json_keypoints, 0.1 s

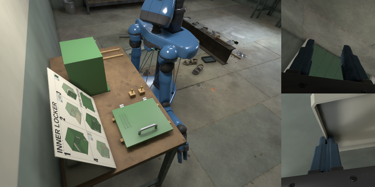R 494 -534 374, 96 -30 0, 0 1 -100, 2. L 292 732 318, 30 59 -75, -94 4 -34, 50. Base. Camera 847 916 1477, -42 -56 -72, -82 57 4
{"right": {"points": [379.5, -498.5, 374.5, 494.2, -534.1, 385.2, 494.2, -533.9, 363.4]}, "left": {"points": [255.7, 660.5, 407.9, 259.0, 733.2, 306.3, 324.4, 730.1, 330.1]}, "base": [0.0, 0.0, 0.000]}

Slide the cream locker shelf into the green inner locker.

{"right": {"points": [367.7, -487.8, 396.2, 486.9, -502.0, 406.2, 486.9, -501.8, 385.9]}, "left": {"points": [255.7, 660.6, 407.7, 258.9, 733.3, 306.1, 324.3, 730.2, 329.9]}, "base": [0.0, 0.1, 0.000]}
